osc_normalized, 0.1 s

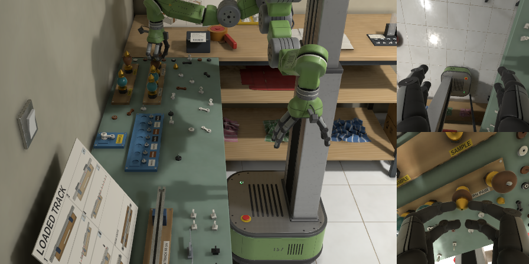R 532 -224 100, -1 -1 -100, -41 -91 1, 18, tips 18 -18 130, 18 16 130, -18 11 128, -18 -12 128. L 54 565 210, 0 0 -100, 100 7 0, 126, tips 18 74 147, 18 -74 147, -18 -74 147, -18 74 147. Base. Camera 348 1728 1016, 0 -83 -56, -100 0 -1

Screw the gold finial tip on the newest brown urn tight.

[0.020, 0.018, 0.001, -0.001, -0.001, -0.361, 0.95, 0.000, 0.008, -0.006, 0.000, -0.006, -0.004, 0.000, -0.009, -0.007, 0.000, 0.004, -0.007, 0.000, 0.000, 0.000, 0.000, 0.000, 0.000, -1.00, 0.000, 0.000, 0.000, 0.000, 0.000, 0.000, 0.000, 0.000, 0.000, 0.000, 0.000, 0.000, 0.000, 0.000, 0.000]
